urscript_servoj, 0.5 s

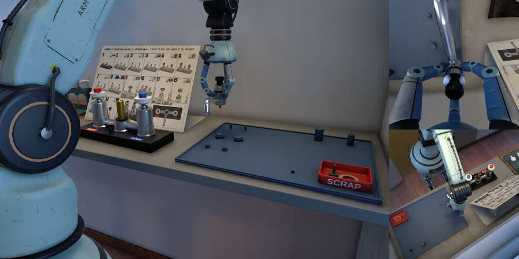R joints 7 19 84 1 67 -64, 506 -65 136, -1 0 -100, 55 84 -1, 30, tips 0 -23 146, 20 11 146, -20 13 145. Torso joints 193. Base. Camera -257 -404 308, 83 46 -32, 48 -88 -2
servoj([0.1285, 0.3393, 1.4682, 0.0212, 1.1637, -1.1257])
rq_move(200)
set_thumb([0.000, -0.023, 0.146])
set_index([0.020, 0.011, 0.146])
set_middle([-0.020, 0.013, 0.145])
set_torso([0.193])
set_base([0.000, 0.000, 0.0000])

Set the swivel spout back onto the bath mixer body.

servoj([-0.0757, 0.1712, 1.6322, -0.0066, 1.1978, -0.9265])
rq_move(227)
set_thumb([0.000, 0.002, 0.132])
set_index([-0.011, -0.005, 0.126])
set_middle([0.008, -0.007, 0.126])
